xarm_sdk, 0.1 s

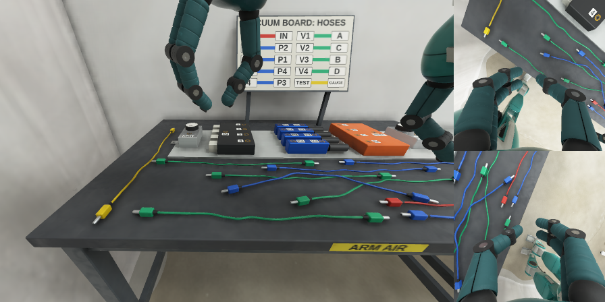R 349 -268 161, -4 -41 -91, -88 -41 22, 21, tips 0 -20 145, 12 18 146, -12 19 147. L 413 15 211, 8 14 -99, 53 -84 -8, 22, tips 0 20 145, 12 -19 146, -12 -19 146. Base. Head 0 29. Camera 199 0 247, 88 0 -48, 0 -100 0
right.set_servo_cartesian([349.0, -268.4, 160.5, 166.3, -20.5, -60.2])
right.set_gripper_position(142)
right.move_thumb(0.0, -19.5, 145.3)
right.move_index(11.5, 18.3, 146.3)
right.move_middle(-11.5, 18.9, 146.7)
left.set_servo_cartesian([413.4, 14.7, 211.2, -175.3, -8.2, 31.5])
left.set_gripper_position(145)
left.move_thumb(0.0, 19.6, 145.3)
left.move_index(11.5, -19.1, 146.4)
left.move_middle(-11.5, -19.1, 146.4)
base.move(0.0, 0.0, 0.0)
head.move(0.1, 28.6)

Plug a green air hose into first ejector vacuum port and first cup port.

right.set_servo_cartesian([347.0, -253.4, 147.5, 166.4, -20.4, -60.2])
right.set_gripper_position(144)
right.move_thumb(0.0, -20.2, 144.8)
right.move_index(11.5, 19.2, 146.1)
right.move_middle(-11.5, 19.4, 146.1)
left.set_servo_cartesian([396.2, 49.1, 175.3, -174.3, -9.5, 40.8])
left.set_gripper_position(148)
left.move_thumb(0.0, 19.9, 145.4)
left.move_index(11.5, -19.4, 146.5)
left.move_middle(-11.5, -19.4, 146.5)
base.move(-0.1, 0.0, 0.0)
